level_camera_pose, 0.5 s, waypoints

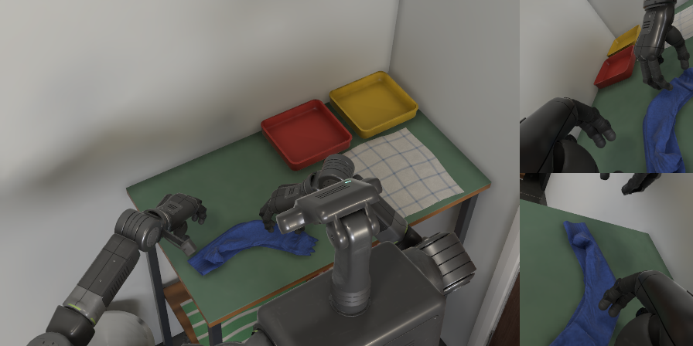R 47 1536 1149, -1 100 0, -98 -1 20, 46, tips 15 16 124, 24 77 125, 6 78 125, -10 40 66, -21 39 59. L -160 1456 1089, 12 97 23, -48 26 -84, 34, tips 15 -22 125, 24 -71 125, 7 -72 125, -10 -40 66, -22 -39 59. Base. Camera 1588, -1 76 65, 100 1 0
R512884537499600500402499520046t500500500i500500500m500500500r500500500l500500500 L460864522512597523452526416034t500500500i500500500m500500500r500500500l500500500 B500500500

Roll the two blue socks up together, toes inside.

R511893538498600501402498520046m499500500 Ll501500499
